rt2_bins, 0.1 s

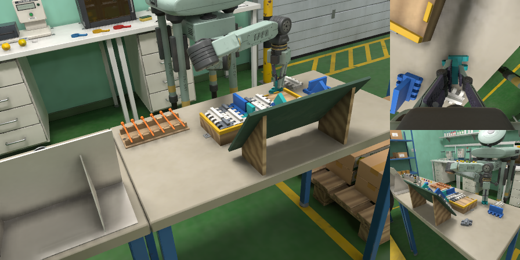R 466 166 886, 0 0 -100, -88 -48 0, 11. Base. Camera 1553 -635 1462, -81 29 -51, 39 91 -10

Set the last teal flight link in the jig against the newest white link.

0 128 128 136 128 128 128 255 128 128 128
